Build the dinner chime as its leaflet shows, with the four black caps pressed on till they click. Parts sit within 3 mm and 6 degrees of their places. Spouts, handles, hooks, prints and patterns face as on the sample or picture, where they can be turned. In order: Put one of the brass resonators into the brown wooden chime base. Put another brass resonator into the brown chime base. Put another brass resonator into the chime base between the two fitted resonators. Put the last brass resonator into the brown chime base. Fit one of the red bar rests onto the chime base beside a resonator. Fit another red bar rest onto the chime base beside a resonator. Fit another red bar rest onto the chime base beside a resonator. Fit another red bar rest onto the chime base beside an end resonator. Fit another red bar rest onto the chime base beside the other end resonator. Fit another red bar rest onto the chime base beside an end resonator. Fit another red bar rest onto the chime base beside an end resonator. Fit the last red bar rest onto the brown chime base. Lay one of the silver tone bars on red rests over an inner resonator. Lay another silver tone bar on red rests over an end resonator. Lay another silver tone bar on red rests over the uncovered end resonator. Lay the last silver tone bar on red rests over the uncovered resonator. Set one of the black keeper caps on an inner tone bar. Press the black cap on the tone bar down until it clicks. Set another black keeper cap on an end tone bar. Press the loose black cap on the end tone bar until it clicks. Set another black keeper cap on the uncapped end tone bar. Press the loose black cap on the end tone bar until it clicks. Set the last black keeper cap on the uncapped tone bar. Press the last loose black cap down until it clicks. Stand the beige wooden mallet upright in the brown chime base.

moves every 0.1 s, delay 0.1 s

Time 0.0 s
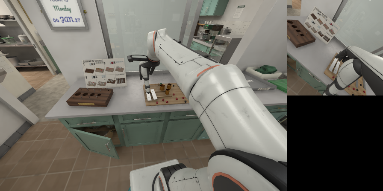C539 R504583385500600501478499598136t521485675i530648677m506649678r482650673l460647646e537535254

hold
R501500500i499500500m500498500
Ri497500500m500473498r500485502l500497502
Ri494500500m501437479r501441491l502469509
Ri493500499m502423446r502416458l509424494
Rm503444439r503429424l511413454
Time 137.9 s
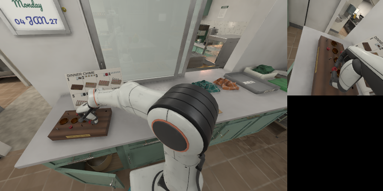C539 R412639350497600502407496537005t525546655i526583657m509563594r486559584l470557576e520536281

Rt500503499m500500501r500500501
R500499500500499500500m500500502
Rr500500502l501500501
R501499500500500500500
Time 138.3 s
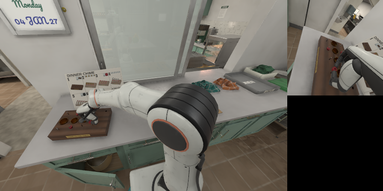C539 R411639350497600502407496536005t525546655i525583657m509562596r486559585l469557577e519536281

hold
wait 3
R502499500
R503499500
hold
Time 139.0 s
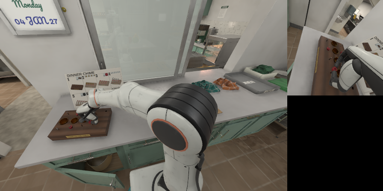C539 R412639350497600502407496537005t525546655i525583657m509562596r486559586l470557577e520536281

hold
hold
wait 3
R502500500500500501500
R504500499501500502500
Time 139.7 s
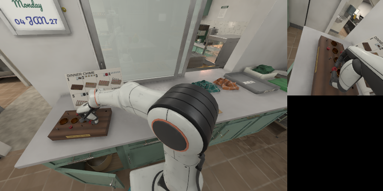C539 R412639350496600502407496536005t525546655i525583657m509562596r486559586l470557577e520536281

R505500499501500503500
R503501499
R501502500
R500503501
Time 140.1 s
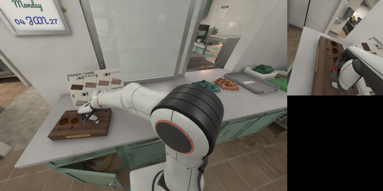C539 R413640350494600503407493536005t525546655i525583657m509562596r486559586l470557577e521536280

R500503502
R501503501
R502504499
R502504499
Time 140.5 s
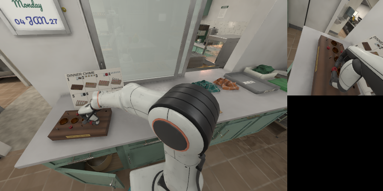C539 R412642350494600503407493536005t525546655i525583657m509562596r486559586l470557577e520536281

R501504499
R501504500
R501505499
R501504500
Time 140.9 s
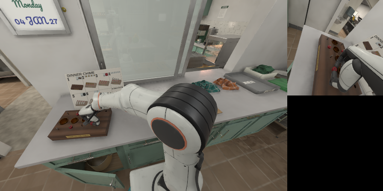C539 R412644350494600503407493536005t525546655i525583657m509562596r486559586l470557577e519536281

R501504500
R501504500
R502503499
hold
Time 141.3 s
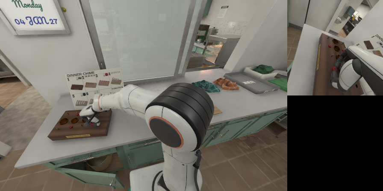C539 R412646350494600503407493536005t525546654i525583657m509562596r486559586l470557577e519537282

hold
hold
Rt500501500i501498499
R501498500t500500501i500499500
R501497500t500499500i500501500
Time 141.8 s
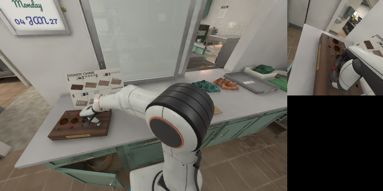C539 R413646350494600503407493536006t525546655i526583657m509563596r486559586l470557577e519537282

R501496500t500498500i499502500
R501493500t500498499i499503499
R502488500t500497500i499503500
R511482502t500492500i499510500m500500503r500500503l500499502
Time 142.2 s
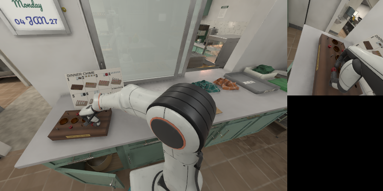C539 R413643350494600503407493536010t525543655i525586657m509563596r486559586l470557577e520536281

R522480505500501500500t499487502i499514499
R535482509500504500500i498513499m500501505l500500504
R546486512499507500500t499495500m500499506r499500503l500500502
R551488513499510499500t499500498l500500502
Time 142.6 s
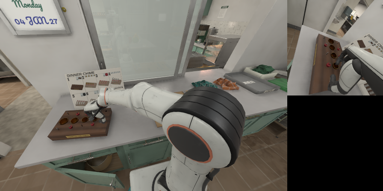C539 R427636354493600503410492542029t524531656i523601656m509563602r486559589l469557581e529535274

R551490513500513499500m500499503r500500503l500500502
R550491512500514499500m500500502r500499502
R551491513499514498500r500499502l501500502
R552491514499514498500l501499501
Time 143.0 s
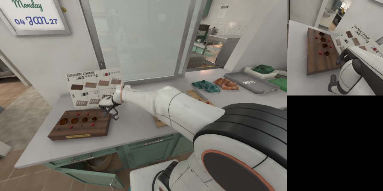C539 R448631360493600504420492559028t523532654i523601656m509562605r486558592l469557583e538534263

R552492514500514498500r500499502l501499501
R551493513500514498500
R551494513500515498500l500500501
R552495514500515498500
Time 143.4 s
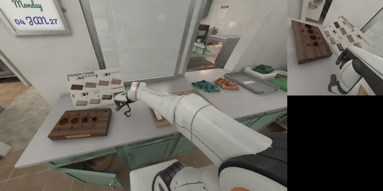C539 R471628366494600504435493576028t523532654i523601656m509562606r486557594l470556584e541536252

R551496514500514498500
R552497514499514498500
R552498514499514498500
R551500514500515498500
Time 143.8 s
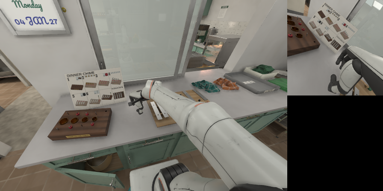C539 R493627372495600504453494588028t523532654i523601656m509562606r486557594l469556585e539537246

R551500514500515498500
R553500515500514498500
R553500515500514498500
R552500514500515498500
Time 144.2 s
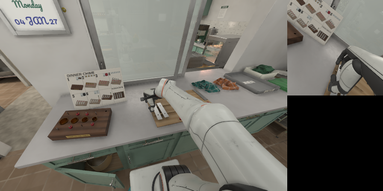C539 R515627378496600505473494596028t523532654i523601656m509562606r486557594l469556585e534537246

R553500514500515498500
R552500515500515498500
R551501514499514498500
R553500514499515498500
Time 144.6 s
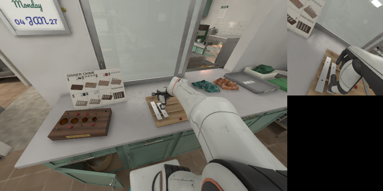C539 R538627385497600505494495600028t523532654i523601656m509562606r486557594l469556585e531536251

R552501514500515498500
R552500514500515498500
R551500514500514498500
R551500514500514498500
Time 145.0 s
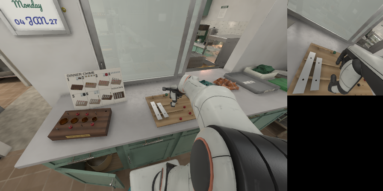C539 R560627391499600504516496599028t523532654i523601656m509562606r486557594l469556585e531535261

R552501514500515498500
R553503515500515498500
R550504514500514498500
R551506514500515498500
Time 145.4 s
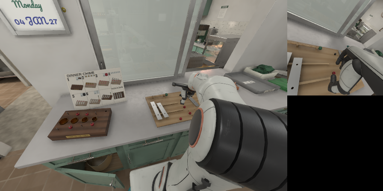C539 R583628397500600504538497593028t523532654i523601656m509562606r486557594l469556585e535534272

R550507514500515498500
R551509514500515498500
R551511513500514498500
R550514513500514498500
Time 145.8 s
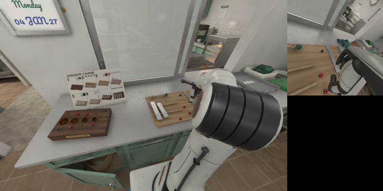C539 R605631403501600502557498582028t523532654i523601656m509562606r486557594l469556585e543536285

R550515514501515498500
R548516514501515498500
R548516513500515498500
R548517513500514498500
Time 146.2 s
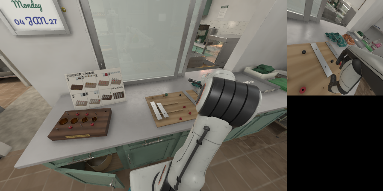C539 R626638409501600502574498568028t523532654i523601656m509562606r486557594l469556585e552542299

R549518513500513498500
R547520513500510498500
R544520512501506498500
R536519509
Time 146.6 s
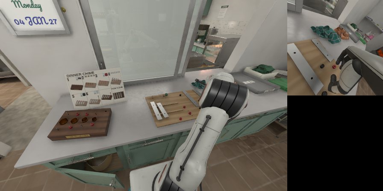C539 R646646414502600501583498556028t523532654i523601656m509562606r486557594l469556585e564551311

R526517506
R513512504
R504507501
R500502500
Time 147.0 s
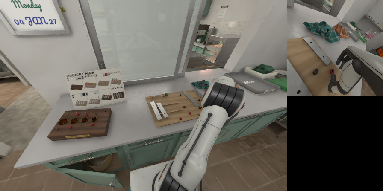C539 R654652416503600502583497556028t523532654i523601656m509562606r486557594l469556585e568556315

hold
hold
R499499499500500500500
R499499499
hold
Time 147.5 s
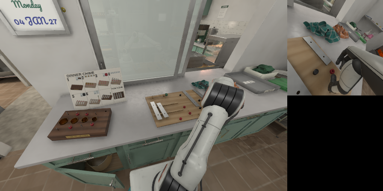C539 R654653416503600502583497556028t523532654i523601656m509562606r486557594l469556585e568556315

hold
hold
hold
R497498499
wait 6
R500503498t501507500i501495500
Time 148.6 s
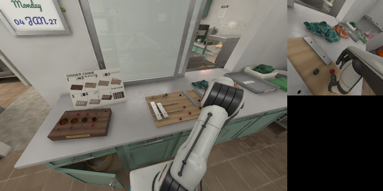C539 R653652417503600502583497556028t523532654i523601656m509562606r486557594l469556585e568556315

R501507498
R500510498i501495500
R499511498t500503500i500495500
R499510498i500495500
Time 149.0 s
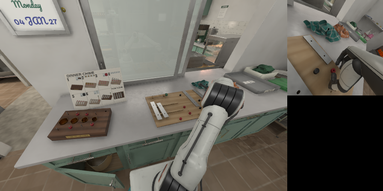C539 R654656416503600502583497556019t524539654i524596656m509562606r486557594l469556585e569557316

R500506499i500495500
R499502499t500502500i500496500
Ri500496501
Rt501503501i501496501
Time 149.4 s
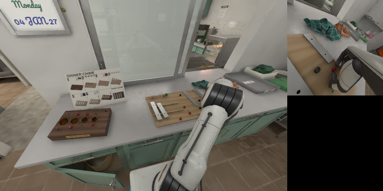C539 R654658416503600502583496556014t524541654i525591656m509562606r486557594l469556585e569557316

Rt500503501i500496501
Rt500504500i500495500
Ri500495500
Rt500503500i500495500
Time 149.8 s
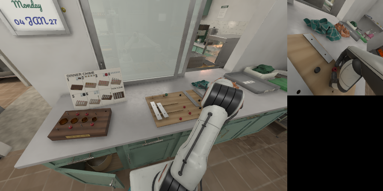C539 R654658416503600502583496556008t524544654i525586656m509562606r486557594l469556585e569557316

Rt500503500
Rt501499500i500500501
Rt501501499i500499499m500500498r500500498l501500498
Rt501503498i501496498m500499495r500500496l501500496
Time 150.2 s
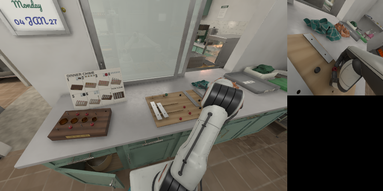C539 R654658416503600502583496556006t524545654i525584656m509562606r486557594l469556585e569557316

Rt501505498r500500496
Rt501506499i501495499m500500495r500500496l501501496
Rt500505499m500500495r500500496l501501496
R499498499t500504500i500496500r500500496
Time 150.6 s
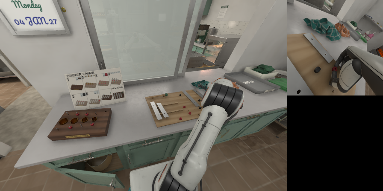C539 R654658416503600502583496556004t525547653i526583655m509561599r486557589l470556580e569557316

R498495499t500503499i500497499m500500496r500501496l500501497
R498490499m500500496r500501496l500501497
R495486498t500501499i500499499m500501497
R483483495t500501500m500502499r499502499
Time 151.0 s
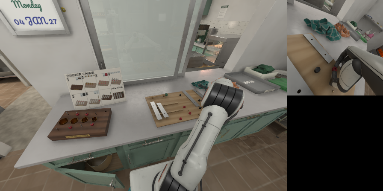C539 R653656416503600502583496556004t524546654i526583656m509561594r486557584l470558576e568556315

R469482491m500501501l500500501
R459480489500498500500m500500502r500501501l500499502
R453480488500496500500
R451480487499494500500
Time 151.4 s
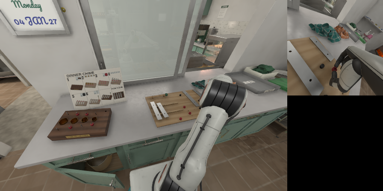C539 R640648412504600503582496557006t524546654i525583656m509562595r486559584l469557577e558547306

R450480486499491501500t501503499i501497499m500500501r500500501l501500501
R449481486499490502500
R450481487499490501500r499500500l501501500
R451481488499489501500t500503499i500497499m500501499l500501499
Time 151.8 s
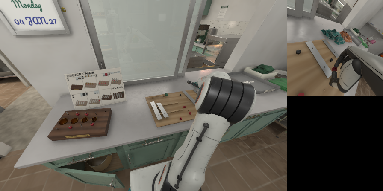C539 R618640407504600503574495567005t524546654i526583656m509562596r486559585l470557578e547539293

R450481487500489502500r500501498
R450482487500490502500
R450483487499490501500
R448485487499489501500
